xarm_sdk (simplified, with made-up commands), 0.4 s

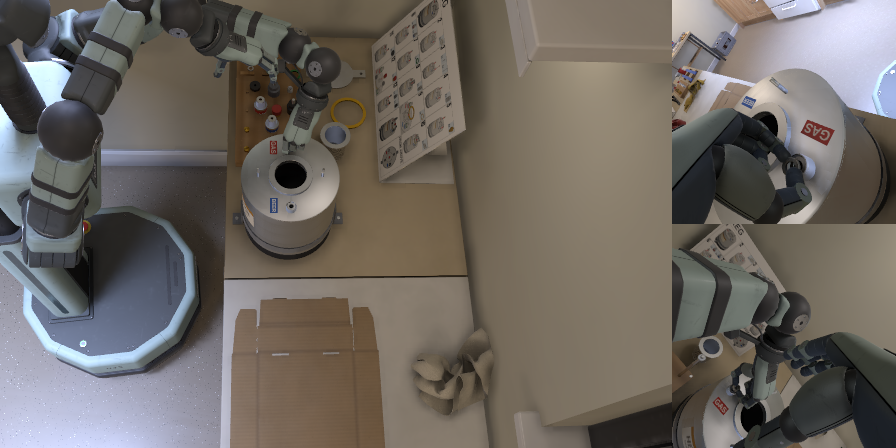R 447 32 1215, 0 0 -100, 100 0 0, 81, tips 13 -10 103, 18 89 104, 3 90 105, -11 90 102. L 538 -3 1000, -4 11 -99, 46 88 8, 4, tips 16 -26 90, 16 -48 91, 5 -37 54, -9 -36 48. Base. Camera 412 -730 2264, 14 38 -91, 99 -14 9
right.set_servo_cartesian([447.4, 32.4, 1214.9, -179.9, 0.1, 90.0])
right.set_gripper_position(850)
right.move_thumb(12.5, -10.3, 103.3)
right.move_index(17.8, 89.0, 104.3)
right.move_middle(3.3, 89.6, 105.3)
right.move_ring(-10.6, 89.9, 102.2)
left.set_servo_cartesian([537.8, -2.5, 999.7, 175.6, -5.0, 152.8])
left.set_gripper_position(40)
left.move_thumb(15.9, -26.3, 90.5)
left.move_index(15.7, -48.0, 91.0)
left.move_middle(5.1, -37.4, 53.7)
left.move_ring(-8.5, -35.6, 47.8)
base.move(0.0, 0.0, 0.0)

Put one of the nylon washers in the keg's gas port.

right.set_servo_cartesian([447.5, 32.2, 1214.8, -180.0, 0.1, 90.0])
left.set_servo_cartesian([538.7, -1.8, 996.0, 174.6, -4.9, 152.8])
left.set_gripper_position(0)
left.move_thumb(16.6, -31.3, 87.8)
left.move_index(16.2, -45.6, 89.9)
left.move_middle(5.1, -37.5, 53.7)
left.move_ring(-8.5, -35.7, 47.8)
base.move(0.1, 0.1, 0.0)
